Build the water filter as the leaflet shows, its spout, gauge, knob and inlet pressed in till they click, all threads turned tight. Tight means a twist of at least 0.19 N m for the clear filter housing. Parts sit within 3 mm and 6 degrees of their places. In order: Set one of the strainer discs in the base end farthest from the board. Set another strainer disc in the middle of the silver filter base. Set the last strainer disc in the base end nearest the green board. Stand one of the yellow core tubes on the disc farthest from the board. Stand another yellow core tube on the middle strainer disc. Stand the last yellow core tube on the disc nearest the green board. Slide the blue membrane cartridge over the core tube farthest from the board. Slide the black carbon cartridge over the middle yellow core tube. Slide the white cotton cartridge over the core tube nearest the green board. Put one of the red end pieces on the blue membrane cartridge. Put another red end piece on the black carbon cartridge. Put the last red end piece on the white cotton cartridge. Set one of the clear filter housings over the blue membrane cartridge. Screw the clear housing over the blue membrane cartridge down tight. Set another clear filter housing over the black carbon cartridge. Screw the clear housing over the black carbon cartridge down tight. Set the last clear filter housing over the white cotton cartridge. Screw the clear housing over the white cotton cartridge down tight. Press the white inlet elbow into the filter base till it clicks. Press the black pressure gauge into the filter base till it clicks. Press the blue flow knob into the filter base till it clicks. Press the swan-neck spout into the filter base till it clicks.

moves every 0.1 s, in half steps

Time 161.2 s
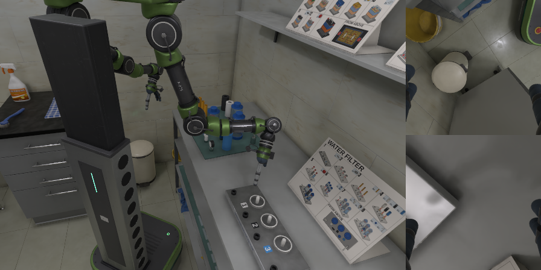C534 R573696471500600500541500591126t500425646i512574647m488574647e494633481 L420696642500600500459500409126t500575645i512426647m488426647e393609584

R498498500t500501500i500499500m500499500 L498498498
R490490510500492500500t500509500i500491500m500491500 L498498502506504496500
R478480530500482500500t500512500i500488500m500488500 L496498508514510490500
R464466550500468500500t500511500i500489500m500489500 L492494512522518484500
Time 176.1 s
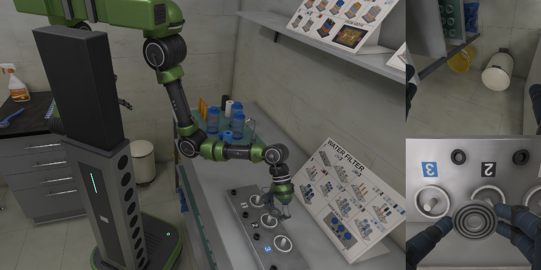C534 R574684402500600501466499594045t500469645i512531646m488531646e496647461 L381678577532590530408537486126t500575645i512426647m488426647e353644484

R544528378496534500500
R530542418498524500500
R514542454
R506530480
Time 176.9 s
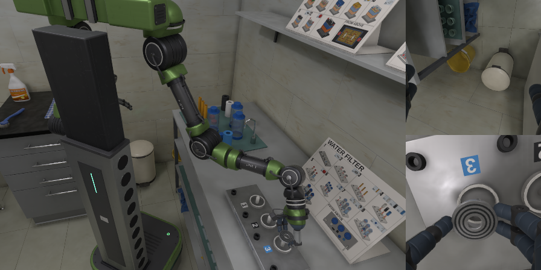C534 R580692385500600500482500598045t500469645i512531646m488531646e506641451 L381678577532590530408537486126t500575645i512426647m488426647e354644484

hold
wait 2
R498496504
hold
hold
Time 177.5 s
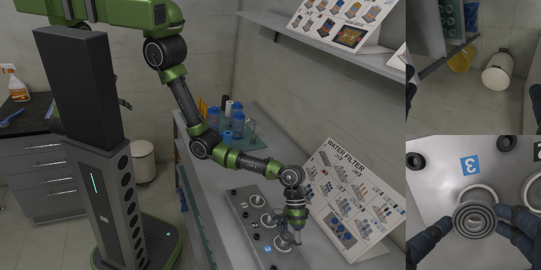C534 R580692385500600499482501598045t500469645i512531646m488531646e506641452 L381678577532590530408537486126t500575645i512426647m488426647e354644484

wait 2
R498506506
R496512508
R496518510
R498520506
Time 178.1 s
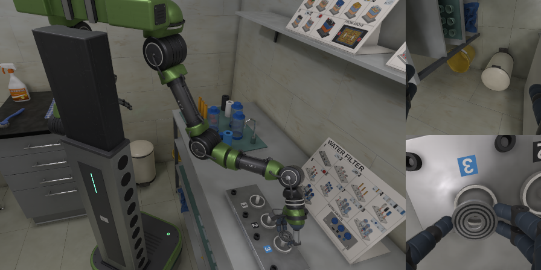C534 R580693386500600500482500598045t500469645i512531646m488531646e506641452 L381678577532590530408537486126t500575645i512426647m488426647e354644484

R498522504
R498526502
R498528500
R498528500
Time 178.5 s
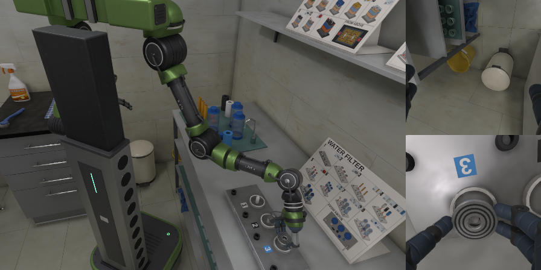C534 R580698386500600500482500598045t500469645i512531646m488531646e506641452 L381678577532590530408537486126t500575645i512426647m488426647e354644484

R498524500
R498520500
hold
hold
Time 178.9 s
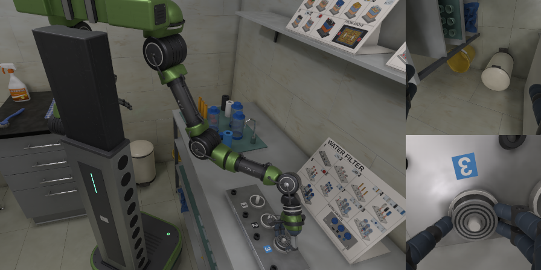C534 R580702386500600500482500598045t500469645i512531646m488531646e506641452 L381678577532590530408537486126t500575645i512426647m488426647e354644484

hold
R498500502
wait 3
Rt500508498i500494499m500493499
R498500502500502500500t500503500i500498500m500498500
Rt500499500i500501500m500501500
R498494502500500500500t500498500i500502500m500502500
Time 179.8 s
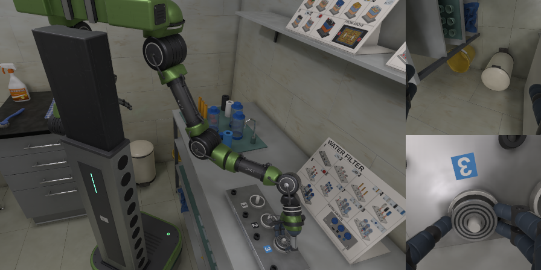C534 R580702386500600500482500598047t500467645i512531646m488531646e506641452 L381678577532590530408537486126t500575645i512426647m488426647e353644484

R496464506500498500500t500497500i500504500m500504500
R492432518500494500500t500496500i500505500m500505500
R476422556500484500500t500494500i500506500m500506500
R458434600500472500500
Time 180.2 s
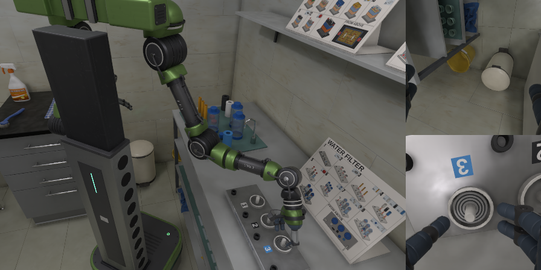C534 R579695389500600500480500598056t500463645i512536646m488536646e504643454 L381678577532590530408537486126t500575645i512426647m488426647e354644484

R444452636500462500500
R438462654500458500500
R436468660500456500500
R436470660502456500500
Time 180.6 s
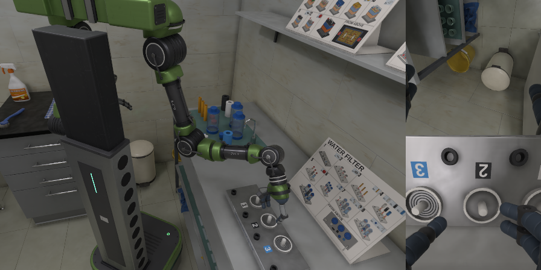C534 R571688411501600499460501592061t500460645i512538646m488539646e489650467 L381678577532590530408537486126t500575645i512426647m488426647e353644484

R434472660502456500500
R433472662502456500500
R433472662502454502500
R433470662502454502500
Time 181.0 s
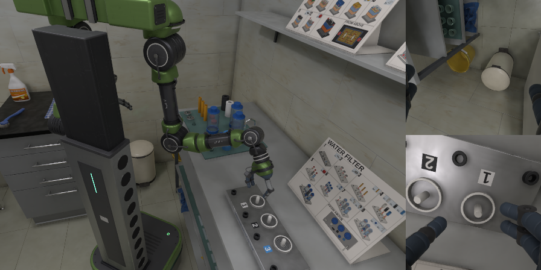C534 R562684433501600499442501581061t500460645i512538646m488539646e472653477 L381678577532590530408537486126t500575645i512426647m488426647e353644484

R434472660502454502500
R434472660502456500500
R434472660502456500500
R434472660502456500500
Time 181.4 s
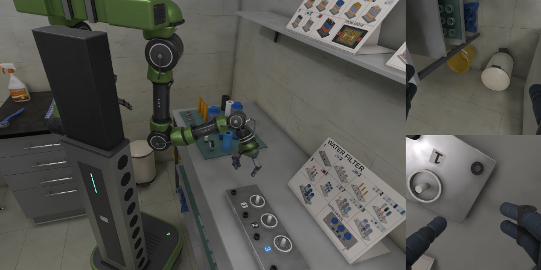C534 R551679461501600499422501563061t500460645i512538646m488539646e456653479 L381678577532590530408537486126t500575645i512426647m488426647e353644484

R434472660502454500500
R434472660502454502500
R436472660504454502500
R436472660504456502500
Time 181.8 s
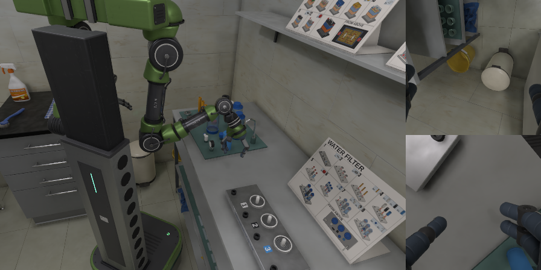C534 R541674486501600499409501542061t500460645i512538646m488539646e448651473 L381678577532590530408537486126t500575645i512426647m488426647e353644484

R434474660504456502500
R434474660502456502500
R435474662502454502500
R435472662502454500500
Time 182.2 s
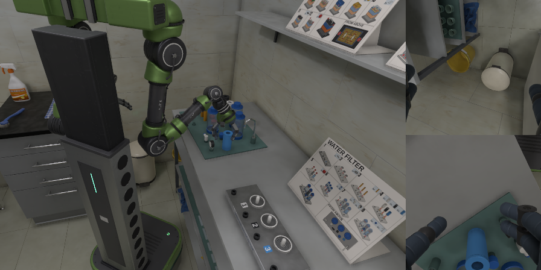C534 R531670511501600499402501519061t500460645i512538646m488539646e452652467 L381678577532590530408537486126t500575645i512426647m488426647e353644484

R435472662502456502500
R433472662502456502500
R433472664502456502500
R433472664502454502500
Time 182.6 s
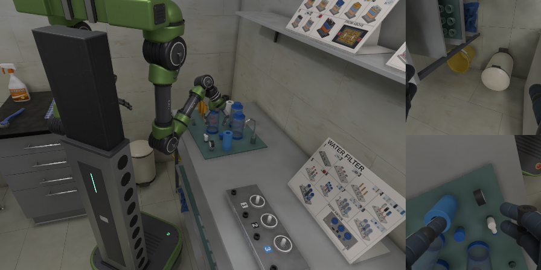C534 R521666536501600499400501495061t500460645i512538646m488539646e463653473 L381678577532590530408537486126t500575645i512426647m488426647e353644484

R433472664502454502500
R433472662502456502500
R433476662502456502500
R431482662502454502500
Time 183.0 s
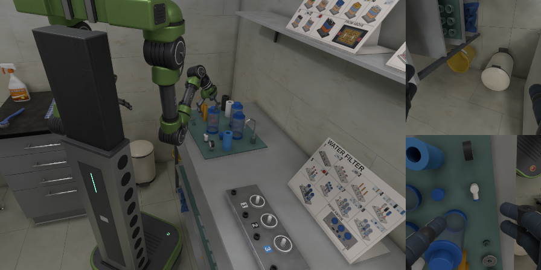C534 R512662558501600499403500474061t500460645i512538646m488539646e470653488 L381678577532590530408537486126t500575645i512426647m488426647e353644484

R431490664502454502500
R431498664502454500500
R436516660502456500500
R438536654504458500500
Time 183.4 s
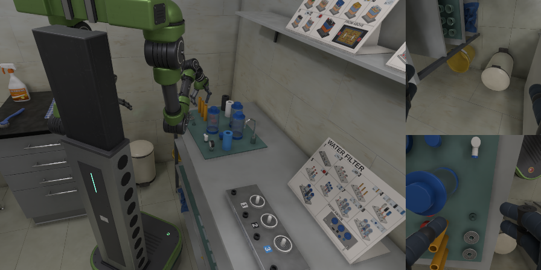C534 R501662587500600499414500449061t500460645i512538646m488539646e472649505 L381678578532590530408537486126t500575645i512426647m488426647e353644484

R442566640504460502500
R446592630504464502500
R450610620502466502500
R452618614502468500500
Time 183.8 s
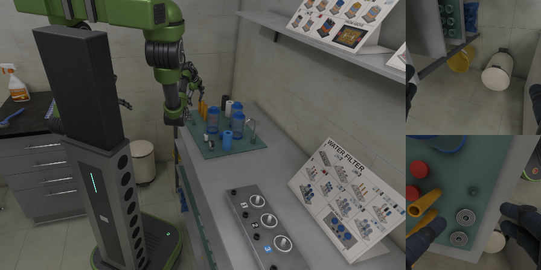C534 R493672606500600499425499434061t500460645i512538646m488539646e471646515 L381678578532590530408537486126t500575645i512426647m488426647e353644484

R456618604502470500500
R462616590504474500500
R474602562504482500500
R484586534
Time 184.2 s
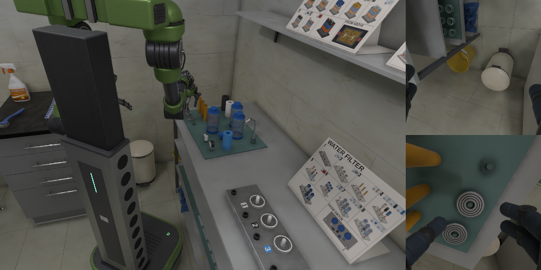C534 R486692623500600499437499423061t500460645i512538646m488539646e470642524 L381678578532590530408537486126t500575645i512426647m488426647e353644484

R494556514
hold
hold
hold
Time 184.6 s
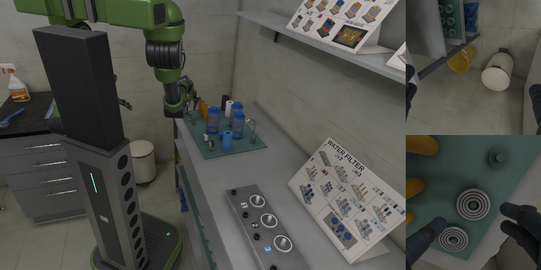C534 R486699625500600500438500421061t500460645i512538646m488539646e470641525 L381678577532590530408537486126t500575645i512426647m488426647e353644484

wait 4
R500498496
hold
R500500496
hold
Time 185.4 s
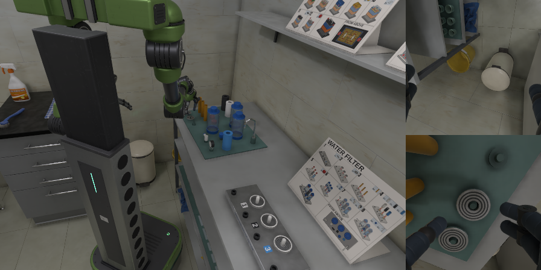C534 R486699625500600500438500421061t500460645i512538646m488539646e470641525 L381678578532590530408537486126t500575645i512426647m488426647e353644484

hold
R500510498
R500522498
R500534498
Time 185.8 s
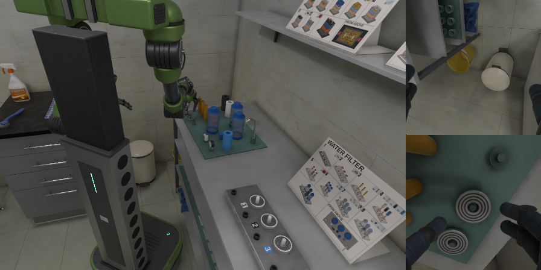C534 R486701625500600500438500421061t500460645i512538646m488539646e470641525 L381678578532590530408537486126t500575645i512426647m488426647e353644484

R500540498
R500540498
R500538498
R500534498
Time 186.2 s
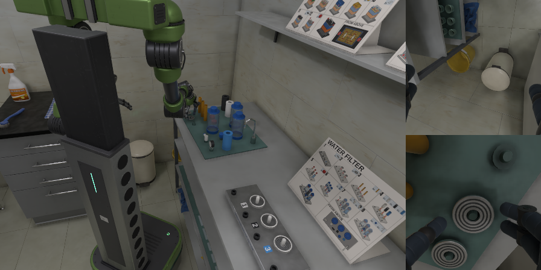C534 R486708625500600500438500421061t500460645i512538646m488539646e470641525 L381678578532590530408537486126t500575645i512426647m488426647e353644484

R500526498
R500516498
hold
hold
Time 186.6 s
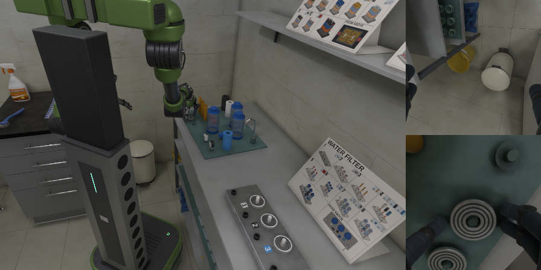C534 R486711625500600500438500421061t500460645i512538646m488539646e470641526 L381678578532590530408537486126t500575645i512426647m488426647e353644484

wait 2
Rt500508500i500492500m500492500
Rt500502500i500498500m500498500
Rt500506499i500496500m500496500
Rt500505500i500495500m500495500
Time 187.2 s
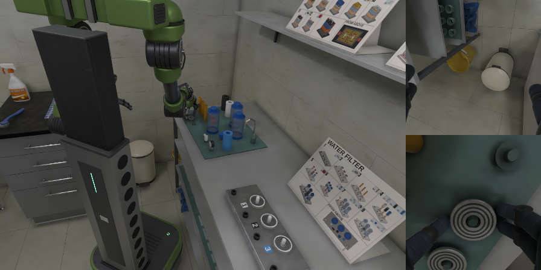C534 R486711625500600500438500421054t500464645i512535646m488535646e470641526 L381678578532590530408537486126t500575645i512426647m488426647e353644484

Ri500495500m500495500
Rt500504500i500495500m500495500
Rt500501500i500499500m500499500
Rt500506499i500496500m500497500
Rt500510498i500493499m500494499
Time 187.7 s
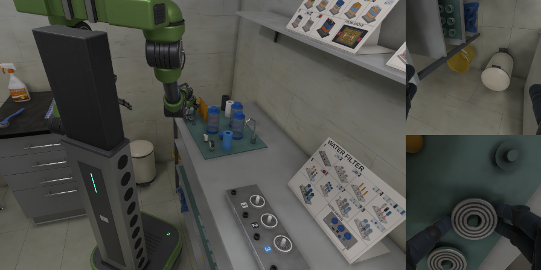C534 R486711625500600500438500421047t500467645i512532647m488531647e470641526 L381678578532590530408537486126t500575645i512426647m488426647e353644484

Rt500511497i500491498m500493498
Rt500512497i500490498m500492498
hold
R500478496m500492499
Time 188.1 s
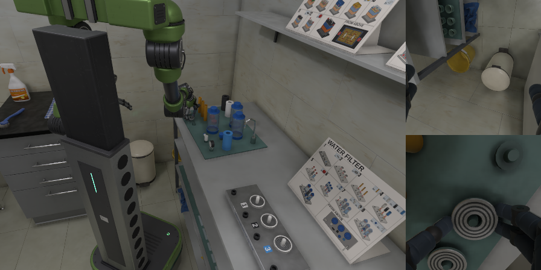C534 R486711625500600500438500421045t500469645i512532647m488530646e470641526 L381678578532590530408537486126t500575645i512426647m488426647e353644484

R500444494
R506408482500504502500
R516382458500512500500
R526368434500518500500
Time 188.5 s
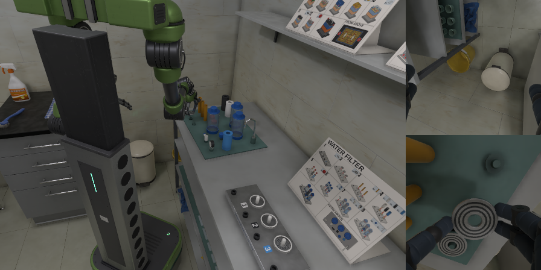C534 R487700623500600500437500423045t500469645i512532647m488531646e470643522 L381678578532590530408537486126t500575645i512426647m488426647e353644484

R534364416500522500500
R538362408498524500500
R538364404498526500500
R540370398498528500500
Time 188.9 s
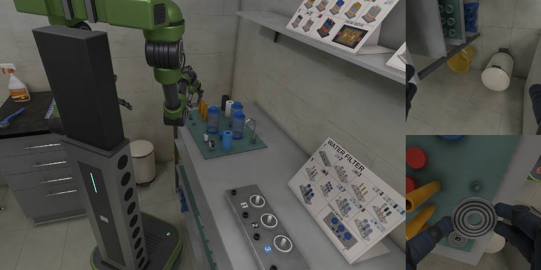C534 R493676608500600501426501432044t500469645i512532647m488530646e471646515 L381678577532590530408538486126t500575645i512426647m488426647e353644484

R544382388498532500500
R548408374498536502500
R556438360498540502500
R560468348498542500500
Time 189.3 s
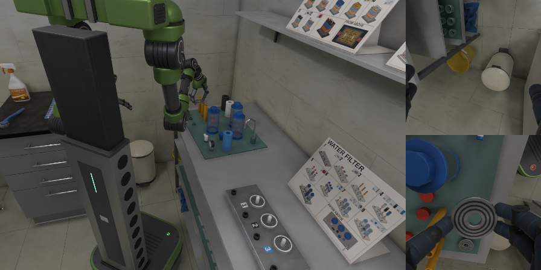C534 R499662592500600501416500445044t500469645i512532647m488530646e472649507 L381678578532590530408538486126t500575645i512426647m488426647e353644484

R564486342498544500500
R564498340498546500500
R564510340496546500500
R564518342496546500500
